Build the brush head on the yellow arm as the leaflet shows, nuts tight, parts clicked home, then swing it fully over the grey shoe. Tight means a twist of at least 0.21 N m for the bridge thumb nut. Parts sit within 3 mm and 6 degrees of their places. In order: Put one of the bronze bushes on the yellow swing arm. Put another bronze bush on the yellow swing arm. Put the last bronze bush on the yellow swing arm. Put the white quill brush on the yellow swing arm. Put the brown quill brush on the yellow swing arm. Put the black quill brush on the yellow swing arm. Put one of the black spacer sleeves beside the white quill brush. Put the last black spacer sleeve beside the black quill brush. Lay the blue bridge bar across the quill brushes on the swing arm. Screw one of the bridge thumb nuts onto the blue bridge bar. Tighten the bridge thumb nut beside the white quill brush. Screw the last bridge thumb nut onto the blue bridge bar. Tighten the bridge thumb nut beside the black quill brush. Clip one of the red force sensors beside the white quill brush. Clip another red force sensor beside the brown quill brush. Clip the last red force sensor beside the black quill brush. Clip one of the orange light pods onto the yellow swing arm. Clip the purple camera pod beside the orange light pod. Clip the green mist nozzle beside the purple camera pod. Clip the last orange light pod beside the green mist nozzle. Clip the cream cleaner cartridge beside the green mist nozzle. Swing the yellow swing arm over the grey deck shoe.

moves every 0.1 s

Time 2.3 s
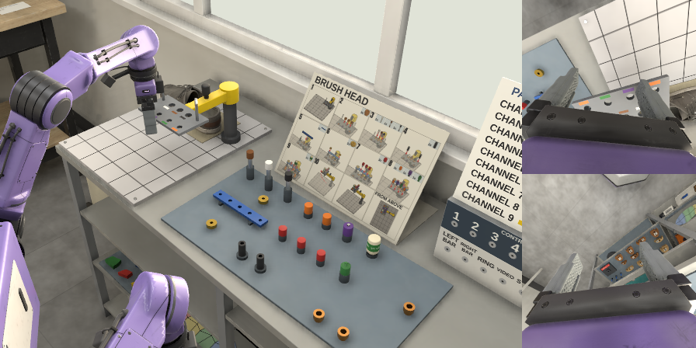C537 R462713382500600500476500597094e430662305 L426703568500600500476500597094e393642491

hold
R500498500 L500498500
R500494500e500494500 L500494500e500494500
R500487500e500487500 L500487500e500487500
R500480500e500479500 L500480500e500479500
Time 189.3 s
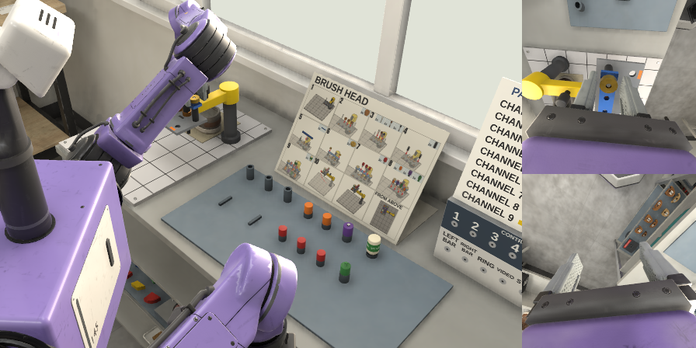C537 R496672353500600500503500600094e444620287 L455690573500600500422500438038e472617493

L500500500500428500500
L500499500500428500500e506507500
L500499500500428500500
L500500501500427500500e505507500
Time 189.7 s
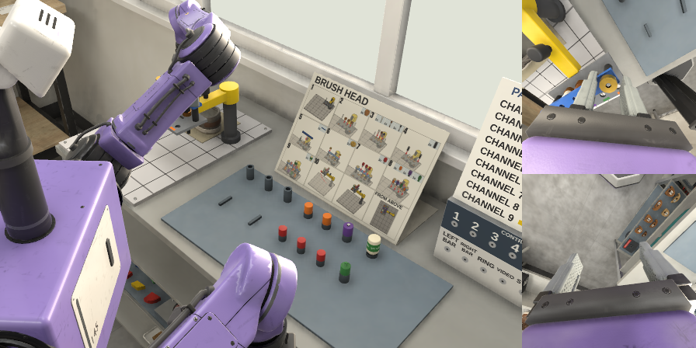C537 R496672353500600500503500600094e444620287 L455690573500600500498500400038e474619493

L500500501500427500500
L499500501500428500500e504506501
L499499500500430500500
L499500500500448500500
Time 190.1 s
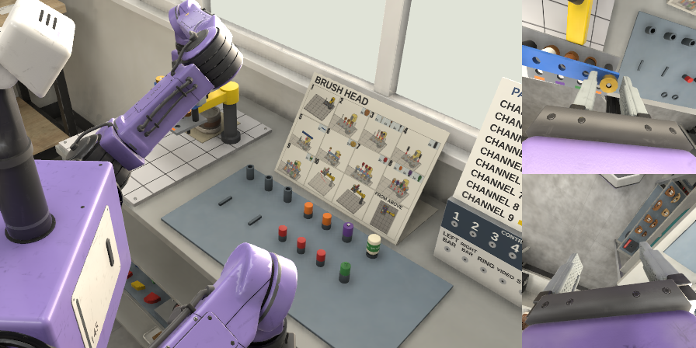C537 R496672353500600500503500600094e444620287 L455690574500600500576500435038e475621494

L500500500500471500500
L500500500
hold
hold
L500500500500500500462
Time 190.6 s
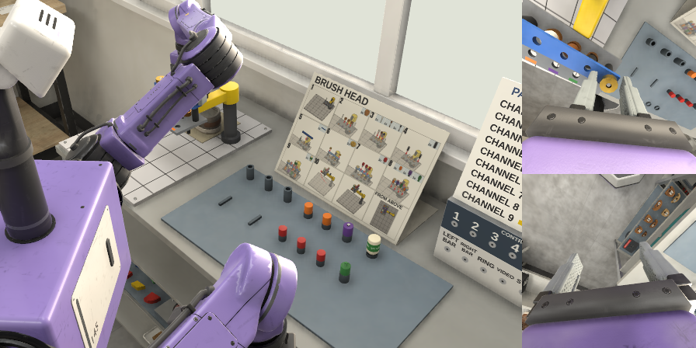C537 R496672353500600500503500600094e444620287 L455690574500600500590500456038e475621494

hold
hold
hold
L500500500500502500500
L500500500500520500500e502502499
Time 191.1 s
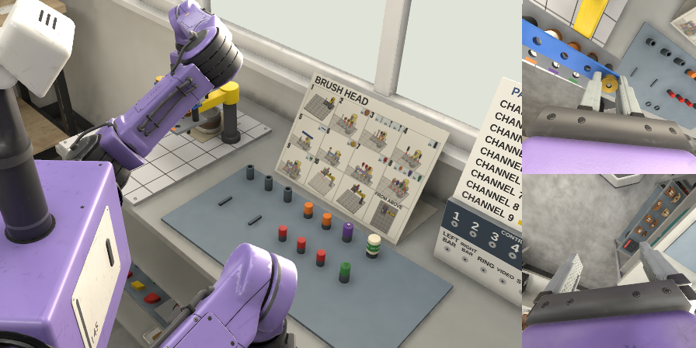C537 R496672353500600500503500600094e444620287 L455690574500600500590500456026e475621494

L500500500500544500500
L500500499500563500500e499498499
L500500499500570500500
L500500499500572500500e497496499
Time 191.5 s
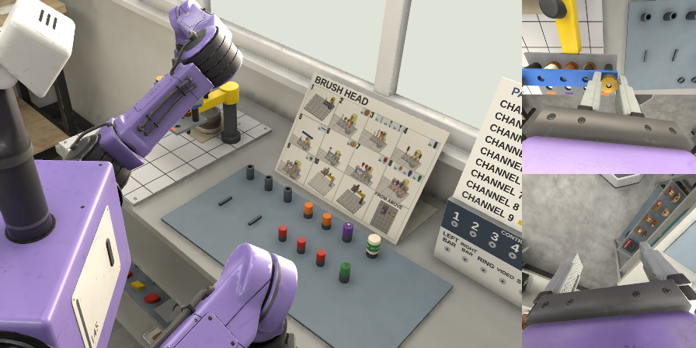C537 R496672353500600500503500600094e444620287 L455690574500600500546500411026e475620493

L500500499500572500500
L500500499500572500500e497496499
L500500499500572500500
L500500499500573500500e496495500
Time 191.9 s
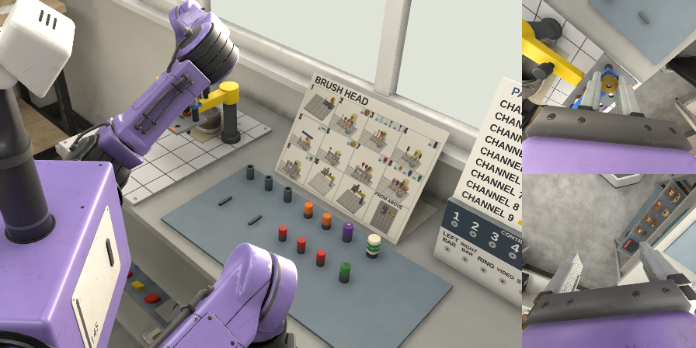C537 R496672353500600500503500600094e444621287 L455690573500600500461500408026e473618493

L499500499500573500500
L499500499500573500500e495494500
L499500499500572500500
L499500500500572500500e493493500
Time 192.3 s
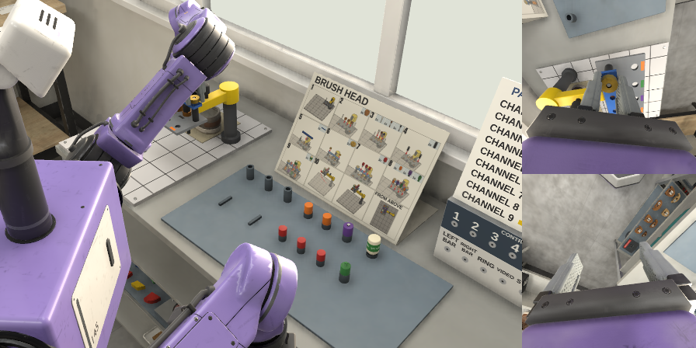C537 R496672353500600500503500600094e444620287 L455690573500600500404500473026e471616493

L499500500500572500500
L499500500500573500500e491492501
L499500500500573500500
L499500500500572500500e490491501
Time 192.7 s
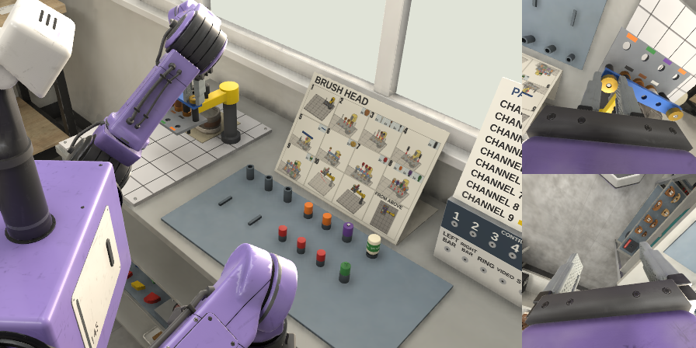C537 R496672353500600500503500600094e444621287 L455690573500600500418500557026e468613493

L499500500500572500500
L500500500500572500500e488491502
L500500500500573500500
L500500500500573500500e484490502
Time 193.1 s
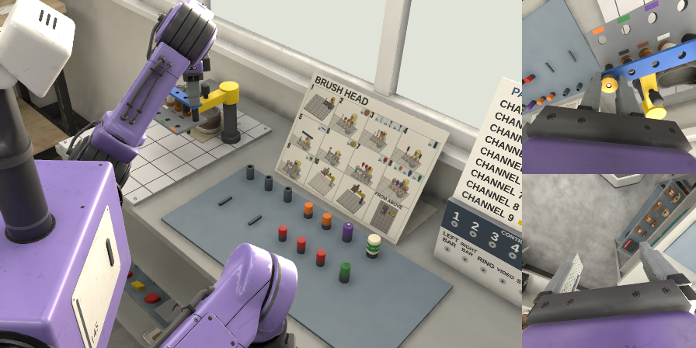C537 R496672353500600500503500600094e444620287 L455690573500600500481500598026e463609494

L500500500500573500500
L500500500500572500500e481489503
L500500500500572500500
L500500500500572500500e479489504
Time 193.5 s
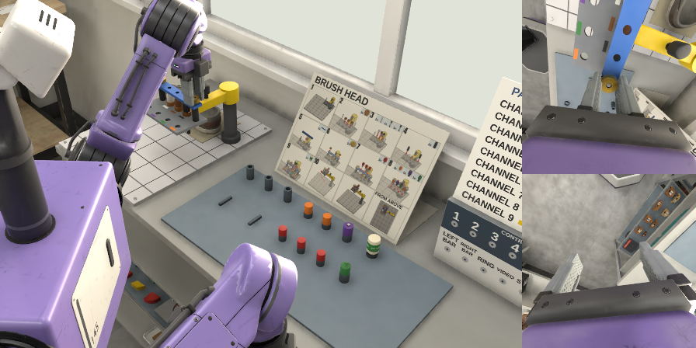C537 R496672353500600500503500600094e444621287 L455690574500600500572500569026e456605495

L500500500500571500500
L500500500500553500500
hold
L500500500500510500500
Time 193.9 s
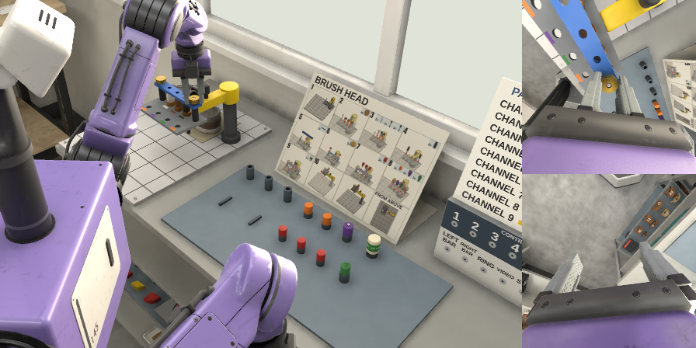C537 R496672353500600500503500600094e444620287 L455691574500600500600500509026e450602497

hold
hold
L500500500500500500512
hold
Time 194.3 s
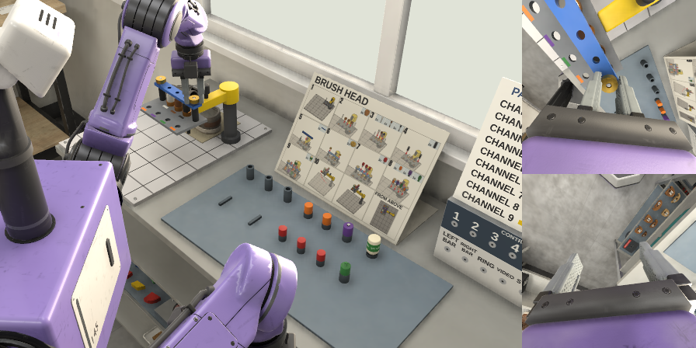C537 R496672353500600500503500600094e444620287 L455691574500600500600500507026e449602497

hold
hold
L500500500500498500500
L500500500500480500500e510504498
L500500500500456500500
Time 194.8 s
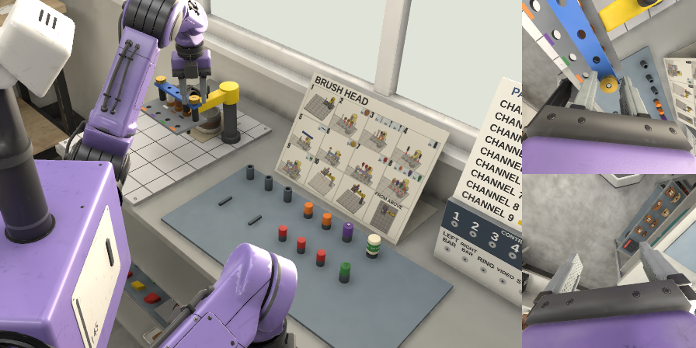C537 R496672353500600500503500600094e444620287 L455691574500600500599500513038e450602497

L500499499500437500500e524510495
L500500499500430499500
L499500499500428499500e523512496
L499500500500428500500
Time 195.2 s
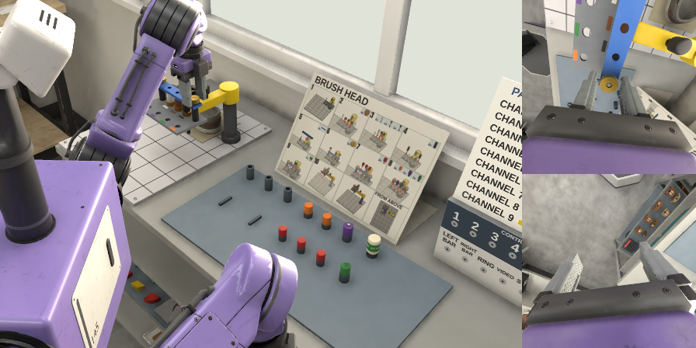C537 R496672353500600500503500600094e444620287 L455691573500600500560500580038e458606495

L499500500499428500500
L500500500499428500500e517512498
L500500499500428500500
L500500499500427500500e516512497
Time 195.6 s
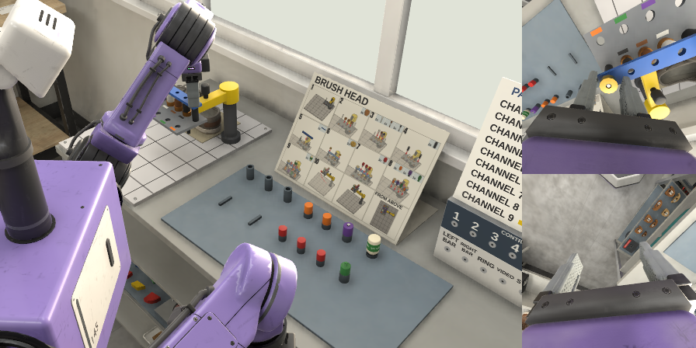C537 R496672353500600500503500600094e444621287 L455691573500600500476500597038e465610494

L501500499500427500500
L500500500500428499500e513511499
L500500500500428499500
L500500500499428499500e510510500
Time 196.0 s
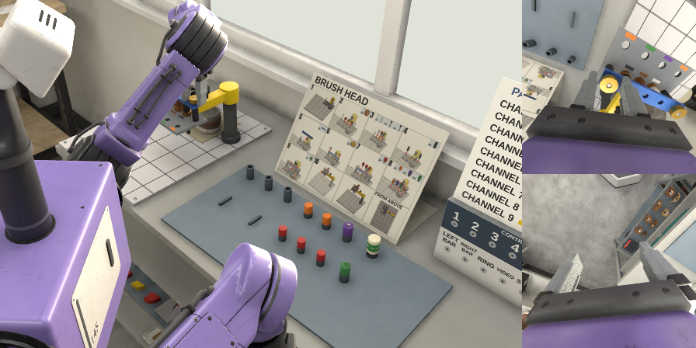C537 R496672353500600500503500600094e444620287 L455690573500600500415500552038e469614493

L501500500499428500500
L500500500499428500500
L501500500500428500500e508508500
L500500500500427500500
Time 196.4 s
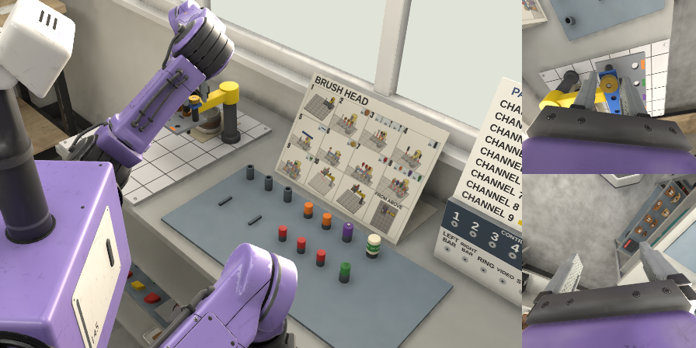C537 R496672353500600500503500600094e444621287 L455691573500600500410500457038e472616493

L500500500500427500500e508508500
L500500500500427500500
L500500501500428500500e505507500
L500500500500428500500
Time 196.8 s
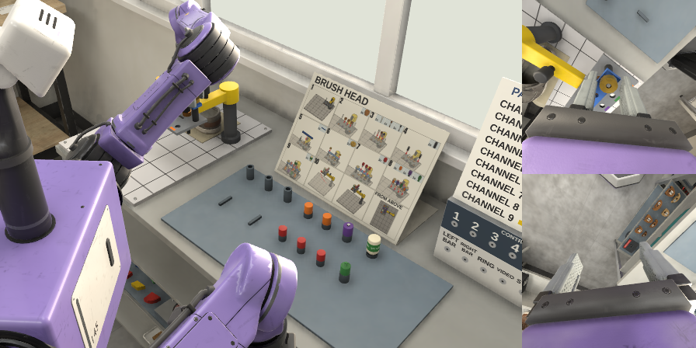C537 R496672353500600500503500600094e444620287 L455691573500600500477500403038e474619493

L500500501500428500500e505507500
L500499500500428500500
L500500500500428500500e504505501
L500500500500429500500
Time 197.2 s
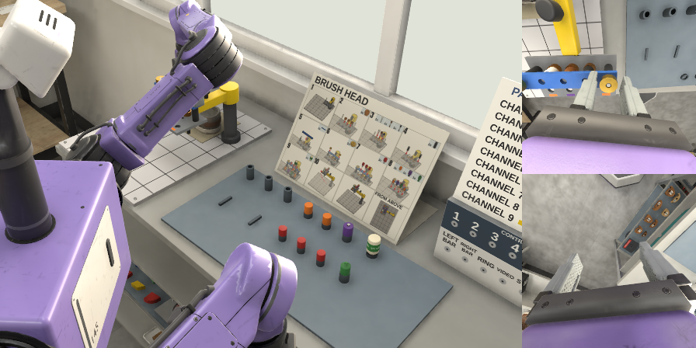C537 R496672353500600500503500600094e444620287 L455690573500600500560500420038e475620493

L499500501500447500500e503504500
L499500501500471500500
hold
hold
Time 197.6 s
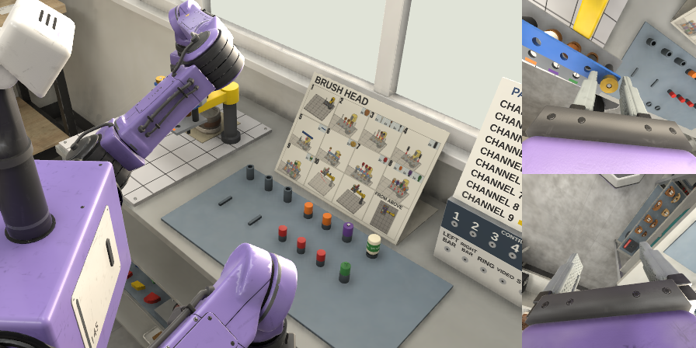C537 R496672353500600500503500600094e444620287 L455691574500600500590500456038e476622494

hold
L500499499500500500462
hold
hold
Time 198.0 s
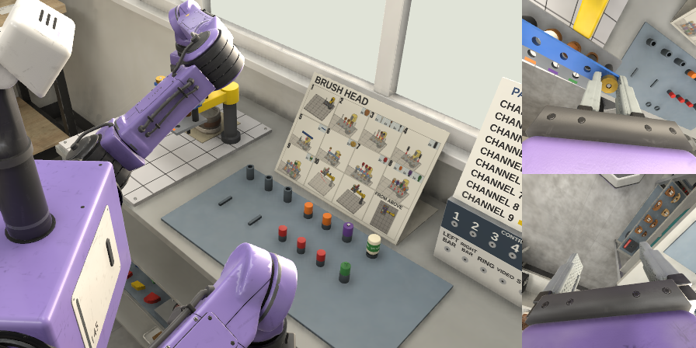C537 R496672353500600500503500600094e444620287 L455691574500600500590500457026e476621494

hold
L500499499500502500500
L500499499500520500500
L500499499501544500500e499498499
L500499499501563500500
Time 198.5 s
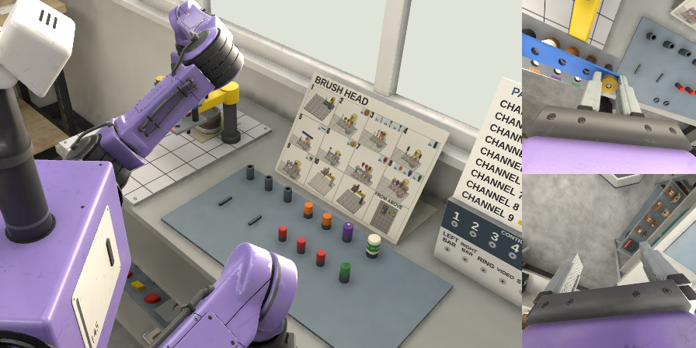C537 R496672353500600500503500600094e444620287 L455691574500600500579500438026e475621494

L500500499500570500500e498497499
L500500499500572500500
L500500499500572500500e498496499
L500500499500573500500
